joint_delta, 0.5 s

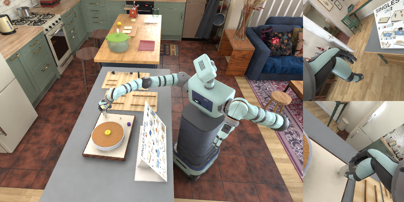R joints 101 52 -62 38 83 -102 95, 733 -429 117, 0 0 -100, 53 -85 0, 25, tips 13 20 105, 20 57 105, 5 58 105. L joints 150 94 -97 102 131 -109 83, 504 332 322, 0 -1 -100, -98 -20 0, 43, tips 12 -12 104, 20 -67 105, 6 -67 105. Torso joints 144. Base. Camera 1111 508 1089, -49 -55 -68, -75 66 1

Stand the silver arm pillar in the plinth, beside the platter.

R497490500486497506494485t501513497i499493498m500493498 L500500500500500500500499t500500500i500500500m500500500 B500500500
